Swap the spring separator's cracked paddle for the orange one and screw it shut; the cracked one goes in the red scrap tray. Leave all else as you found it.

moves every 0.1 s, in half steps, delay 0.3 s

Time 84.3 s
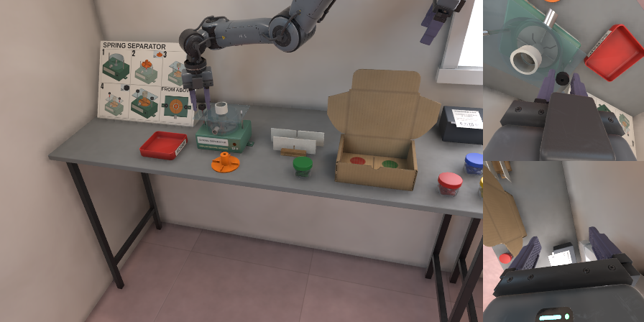C535 R628596532478594526534483593094e696591463 L457647535500600500400500499034e528576496

L500500500503602499500
L500500500501604498500
L500500500500604500500
L500500500500604500500
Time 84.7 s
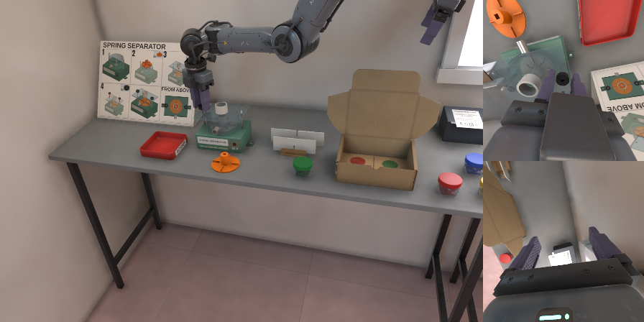C535 R628596532478594526534483593094e696591463 L457646535499600500431500572034e530580488

L500500500500604500500
L500500500502604501500
L500500500500604500500
L500500500500604500500
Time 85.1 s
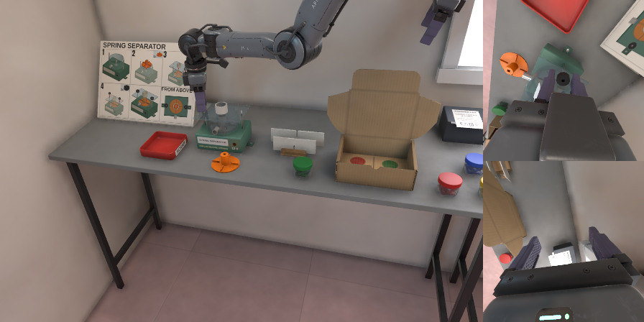C535 R628596532478594526534483593094e696591463 L458647535500600500494500600034e530582484

L498500499501604498500
L500500500501604498500
L502500501500604500500
L502500501500604500500
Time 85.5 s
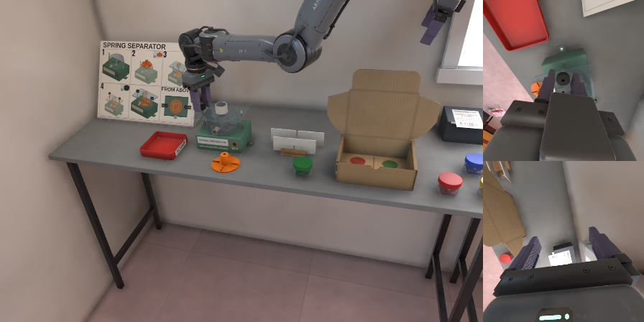C535 R628596532478594526534483593094e696591463 L458647535499600500575501566034e530583481

L500500500500604500500
L498500499500602500500
L500500500500602500500
L500500500500604500500
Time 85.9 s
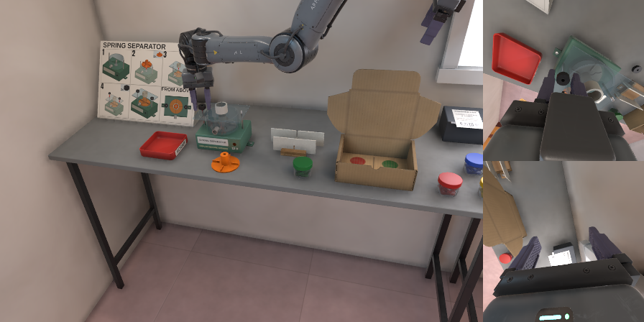C535 R628596532478594526534483593094e696591463 L458647535500600500600500492034e527582480

L500500500501604498500
L500500500501604498500
L500498500500604500500
L500500500500586500500
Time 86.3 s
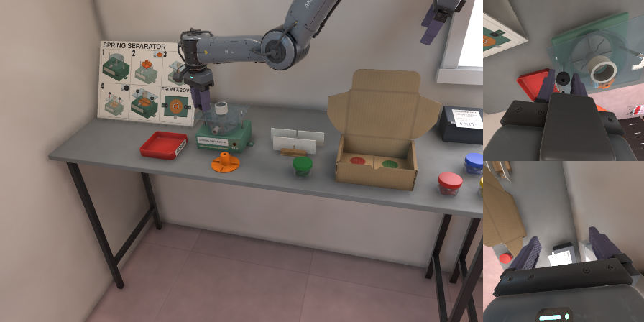C535 R628596532478594526534483593094e696591463 L458647535499600500563500423034e521580479

L500500500500546500500
hold
hold
hold
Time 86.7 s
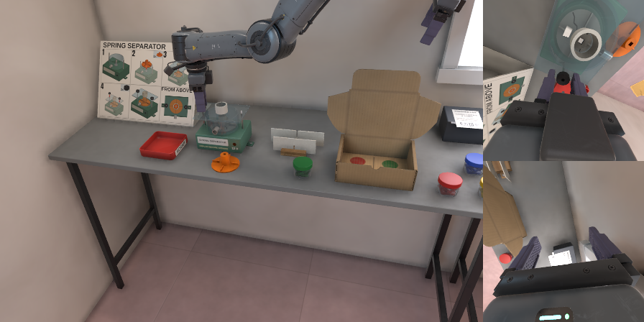C535 R628596532478594526534483593094e696591463 L458647535499600500493500400034e513575477

L500500500500498500486
hold
hold
hold
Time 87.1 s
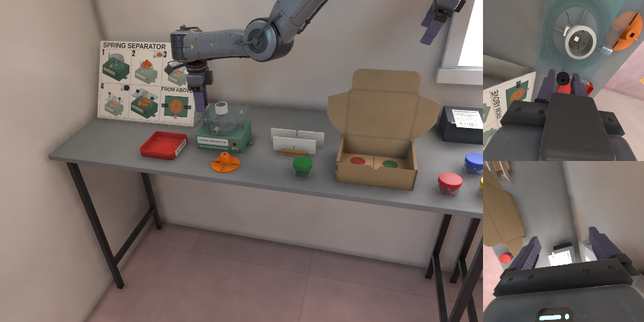C535 R628596532478594526534483593094e696591463 L458646535499600500488500401034e512574477

hold
hold
L498500499500484500500
L498500499500442500492
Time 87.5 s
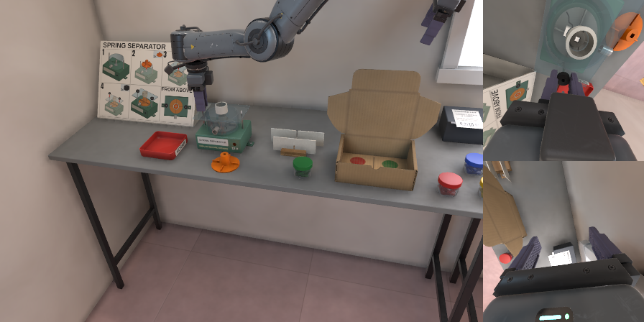C535 R628596533478594526534483592094e696591463 L458647535499600500488500401025e512574477

L498500499500408500500
L498500499501398498500
L498500499501396498500
L498500499500394500500
